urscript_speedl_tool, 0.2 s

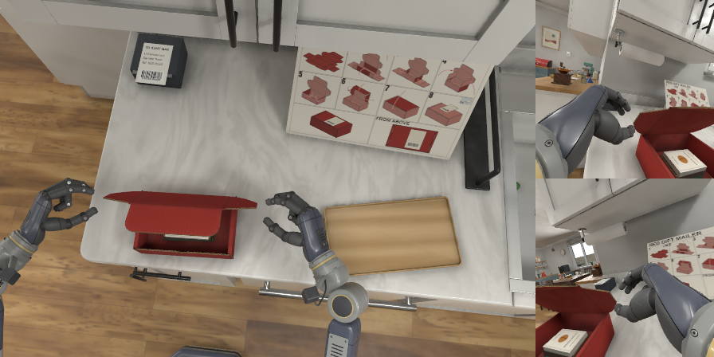R 13 924 216, -80 40 45, 21 -50 84, 27, tips 15 26 125, 24 68 125, 7 68 125, -10 41 65, -22 39 58. L -374 922 239, 85 41 34, 10 50 -86, 28, tips 15 -25 125, 24 -68 126, 6 -68 125, -10 -41 65, -22 -40 59. Base. Camera 1990, 0 95 30, 100 -1 0

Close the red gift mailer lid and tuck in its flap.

speedl(in_tool([-0.012, 0.010, 0.035, 0.02, -0.05, 0.18]), a=5) # right
rq_move(182) # right
set_thumb([0.000, 0.000, 0.000]) # right
set_index([0.000, 0.000, 0.000]) # right
set_middle([0.000, 0.000, 0.000]) # right
set_ring([0.000, -0.005, 0.001]) # right
set_little([0.000, 0.000, 0.000]) # right
speedl(in_tool([-0.012, -0.009, 0.034, -0.04, -0.05, -0.21]), a=5) # left
rq_move(181) # left
set_thumb([0.000, 0.000, 0.000]) # left
set_index([0.000, 0.000, 0.000]) # left
set_middle([0.000, 0.000, 0.000]) # left
set_ring([0.000, 0.000, 0.000]) # left
set_little([0.000, 0.000, 0.000]) # left
set_base([0.000, 0.000, 0.00])
